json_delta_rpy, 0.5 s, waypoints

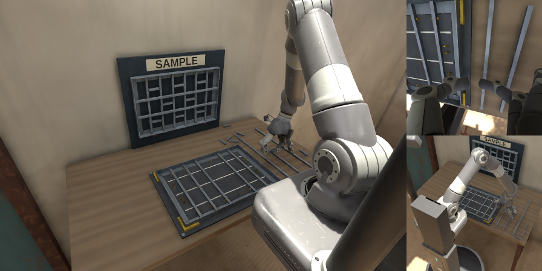R 471 -232 71, -1 23 -97, 1 -97 -23, 18, tips 0 -22 158, 30 125 157, 0 19 160, -30 123 158. Base. Camera -110 457 680, 74 -41 -53, -47 -88 3

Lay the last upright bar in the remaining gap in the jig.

{"arm": {"position": {"x": 2.0, "y": -88.5, "z": -25.7}, "rotation": {"roll": -16.0, "pitch": -0.3, "yaw": 0.3}, "thumb": {"thumb_x": 0.0, "thumb_y": -0.2, "thumb_z": -0.4}, "index": {"index_x": 0.0, "index_y": -1.0, "index_z": 0.6}, "middle": {"middle_x": 0.0, "middle_y": 0.1, "middle_z": -0.1}, "ring": {"ring_x": 0.0, "ring_y": 3.3, "ring_z": -3.2}}, "base": {"forward": -0.1, "left": 0.0, "turn_left": 0.0}}
